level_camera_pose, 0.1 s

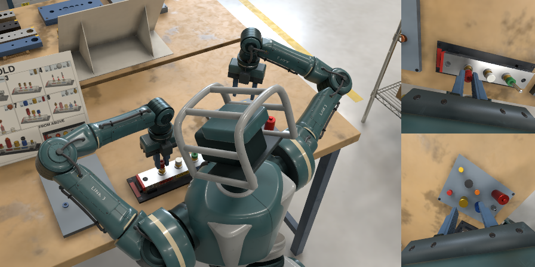R 174 992 1153, 0 100 0, 96 0 -28, 48. L -81 1054 901, 0 100 0, 88 0 48, 17. Base. Camera 1138, 2 72 70, 100 -3 0
R544748538500600500596500472048 L480763475500600500588500548017 B500500500

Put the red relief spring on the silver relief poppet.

L480764475500600500588500548032
